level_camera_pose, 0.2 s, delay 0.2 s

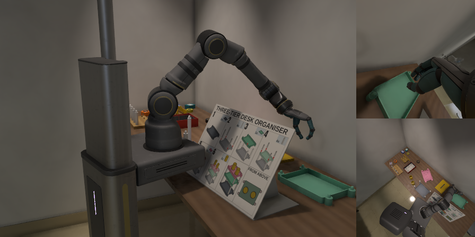R 465 413 1245, 18 97 -13, 73 -22 -65, 15, tips 13 26 104, 18 54 105, 4 54 105. Base. Camera 580, 0 26 97, 100 2 0
R616603561518597487573478435015t500500500i500500500m500500500 B500500500

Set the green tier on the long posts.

R609625561512597479548476415018t499498500m500501500
